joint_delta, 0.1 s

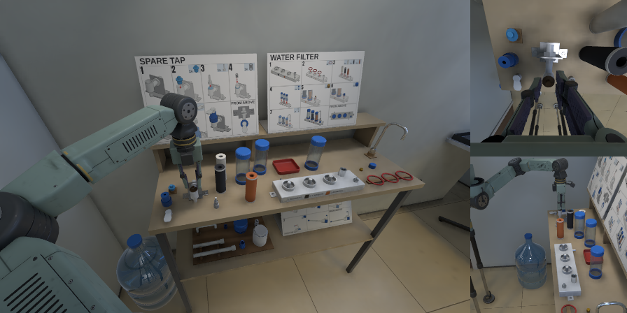R joints -52 104 78 100 74 99 -50, 718 2 106, 0 0 -100, 0 -100 0, 26. Torso joints 570. Base. Camera 242 -22 518, 80 -20 -57, -25 -97 0

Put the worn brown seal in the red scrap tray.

R500496509507509494496500 B500500500
